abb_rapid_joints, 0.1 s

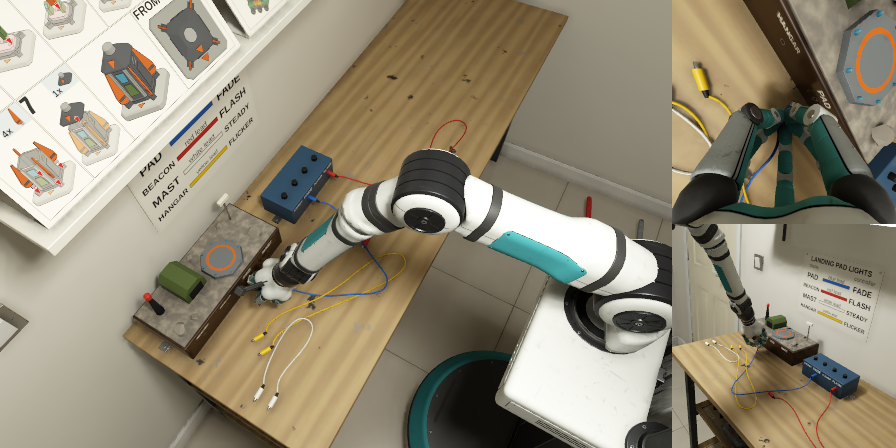R joints -15 63 87 97 -2 4, 730 170 63, 48 8 -87, 8 -100 -5, 8, tips 0 -12 146, 10 -3 145, 7 9 146, -6 12 146, -12 -6 146. Torso joints 873. Base. Camera 265 502 1190, 31 -44 -84, -85 -52 -4
MoveAbsJ [-15.0,63.0,87.4,96.7,-2.4,3.9], vmax, fine, tool0;
g_MoveTo 8.3;
Set_thumb [0.0,-11.7,145.7];
Set_index [10.5,-3.5,145.4];
Set_middle [7.0,9.3,145.5];
Set_ring [-6.0,11.7,145.8];
Set_little [-11.7,-6.3,145.7];
Set_torso [873.0];
Set_base [0.0,0.0,0.0];

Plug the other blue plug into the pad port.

MoveAbsJ [-17.1,65.0,85.0,88.7,-11.1,21.2], vmax, fine, tool0;
g_MoveTo 0.0;
Set_thumb [0.0,-9.7,144.7];
Set_index [7.9,-2.6,143.8];
Set_middle [5.2,6.9,143.9];
Set_ring [-5.2,6.9,143.5];
Set_little [-8.7,-3.0,144.0];
